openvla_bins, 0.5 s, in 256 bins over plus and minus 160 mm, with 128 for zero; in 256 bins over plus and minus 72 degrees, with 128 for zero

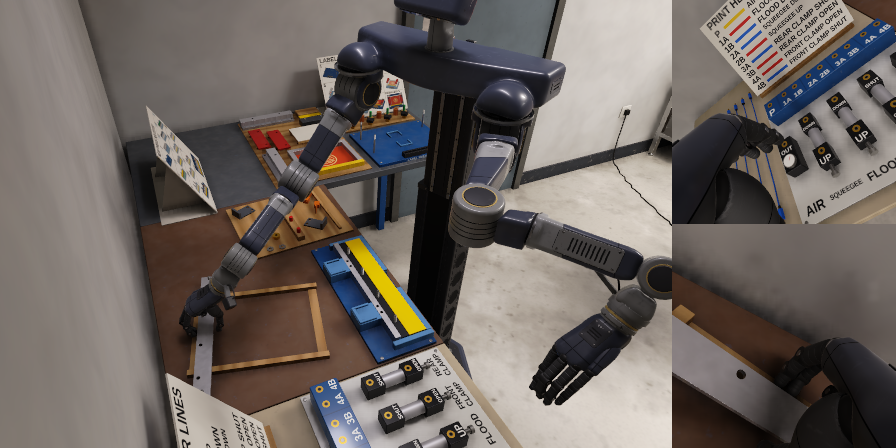R -342 275 1289, 1 80 60, -99 11 -13, 50, tips 15 14 124, 24 79 125, 6 79 125, -10 40 66, -21 39 60. L 402 268 870, 1 80 60, 91 -25 32, 96, tips 15 12 123, 21 -106 124, 4 -106 125, -13 -107 122, -28 -104 102. Base. Camera 1014, -1 -80 -60

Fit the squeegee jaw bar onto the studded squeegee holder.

128 128 128 128 128 128 93 128 134 128 128 124 128 128 121 128 128 128 128 128 128 128 128 128 128 128 128 128 255 128 128 128 128 128 128 128 128 128 128 128 128 128 128 128 128 128 128
